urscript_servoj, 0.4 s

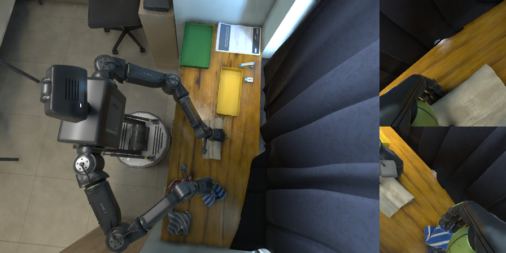R joints 90 61 -93 104 -113 56 -142, 540 -268 897, 0 0 -100, 98 21 0, 44, tips 15 18 124, 21 76 125, 4 76 125, -13 77 121, -28 79 110. L joints 67 3 -80 61 32 -68 65, 616 -30 767, 0 1 -100, -100 -1 0, 55, tips 15 -13 124, 21 -83 125, 4 -84 125, -13 -81 122, -27 -82 109. Torso joints 355. Base. Camera 467 -190 1922, -2 20 -98, 100 8 0
servoj([1.5665, 1.0650, -1.6258, 1.8129, -1.9652, 0.9757, -2.4836]) # right
rq_move(139) # right
set_thumb([0.015, 0.018, 0.124]) # right
set_index([0.021, 0.076, 0.125]) # right
set_middle([0.004, 0.076, 0.125]) # right
set_ring([-0.013, 0.077, 0.121]) # right
set_little([-0.028, 0.079, 0.110]) # right
servoj([1.1681, 0.0542, -1.3943, 1.0675, 0.5588, -1.1914, 1.1352]) # left
rq_move(108) # left
set_thumb([0.015, -0.013, 0.124]) # left
set_index([0.021, -0.083, 0.125]) # left
set_middle([0.004, -0.084, 0.125]) # left
set_ring([-0.013, -0.081, 0.122]) # left
set_little([-0.027, -0.082, 0.109]) # left
set_torso([0.355])
set_base([0.000, 0.000, 0.0000])

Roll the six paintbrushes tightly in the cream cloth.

rq_move(138) # right
set_little([-0.027, 0.078, 0.110]) # right
servoj([1.1654, 0.0624, -1.3947, 1.0906, 0.5547, -1.2031, 1.1440]) # left
rq_move(178) # left
set_thumb([0.015, -0.023, 0.123]) # left
set_index([0.021, -0.076, 0.124]) # left
set_middle([0.004, -0.079, 0.124]) # left
set_ring([-0.013, -0.077, 0.122]) # left
set_little([-0.027, -0.078, 0.109]) # left
set_base([0.000, 0.000, 0.0001])
